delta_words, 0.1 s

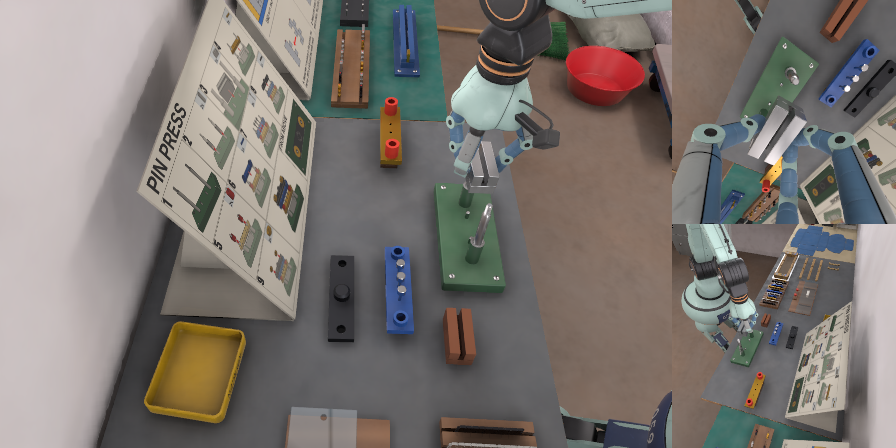R 187 524 529, -2 100 0, -100 -2 1, 23, tips 0 -31 146, 6 12 141, -6 12 141. Base. Camera 689, 0 78 63, 100 0 0

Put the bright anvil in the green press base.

R right 11 down 2 near 2 cw 2 tipright 1 close 15t500543473i495471487m506470486
